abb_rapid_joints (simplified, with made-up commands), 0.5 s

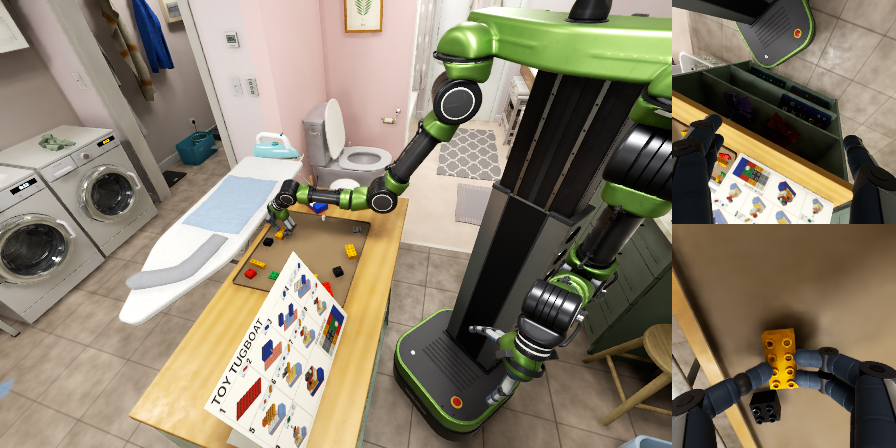R joints 43 22 72 -12 -54 -162, 504 -643 24, 2 -2 -100, -54 84 -3, 20, tips 0 -20 130, 12 18 131, -12 17 131. L joints 6 -16 142 -9 -101 -128, 360 211 164, 4 -40 -92, 56 77 -31, 126, tips 0 75 145, 12 -74 147, -12 -74 147. Torso joints 700. Base. Camera 787 325 880, -37 -66 -65, -84 54 -6
T_ROB_R: MoveAbsJ [43.1,22.3,71.8,-11.6,-54.0,-162.3], v10, fine, tool0;
T_ROB_R: g_MoveTo 19.8;
T_ROB_R: Set_thumb [0.0,-19.5,129.7];
T_ROB_R: Set_index [11.5,17.9,130.9];
T_ROB_R: Set_middle [-11.5,16.9,131.0];
T_ROB_L: MoveAbsJ [6.2,-16.3,142.0,-8.5,-101.1,-128.3], v10, fine, tool0;
T_ROB_L: g_MoveTo 126.1;
T_ROB_L: Set_thumb [0.0,75.2,145.4];
T_ROB_L: Set_index [11.5,-74.1,146.5];
T_ROB_L: Set_middle [-11.5,-74.1,146.5];
Set_torso [700.1];
Set_base [0.0,0.0,0.0];

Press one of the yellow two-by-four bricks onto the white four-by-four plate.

T_ROB_R: MoveAbsJ [43.1,22.2,75.3,-11.1,-57.2,-163.0], v30, fine, tool0;
T_ROB_R: g_MoveTo 0.0;
T_ROB_R: Set_thumb [0.0,-13.0,127.4];
T_ROB_R: Set_index [11.5,12.3,129.2];
T_ROB_R: Set_middle [-11.5,10.5,128.8];
